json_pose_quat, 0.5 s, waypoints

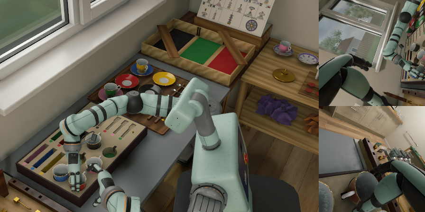R 601 101 79, 0 0 -100, -22 98 1, 77, tips 12 -6 105, 20 84 106, 5 83 105. L 471 311 329, 58 -26 -77, -31 81 -50, 81, tips 13 10 103, 18 -89 104, 3 -90 105. Camera 241 1026 1259, 7 -77 -64, -99 -15 7
{"right": {"position": [0.601, 0.101, 0.079], "rotation": [0.001, 0.111, -0.994, -0.002], "gripper": 0.077, "thumb": [0.012, -0.006, 0.105], "index": [0.020, 0.084, 0.106], "middle": [0.005, 0.083, 0.105]}, "left": {"position": [0.471, 0.311, 0.329], "rotation": [0.267, -0.228, 0.913, -0.209], "gripper": 0.081, "thumb": [0.013, 0.010, 0.103], "index": [0.018, -0.089, 0.104], "middle": [0.003, -0.090, 0.105]}}

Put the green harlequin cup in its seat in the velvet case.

{"right": {"position": [0.600, 0.040, 0.119], "rotation": [0.001, 0.108, -0.994, 0.000], "gripper": 0.078, "middle": [0.005, 0.084, 0.105]}, "left": {"rotation": [0.270, -0.227, 0.912, -0.209], "middle": [0.003, -0.089, 0.105]}}
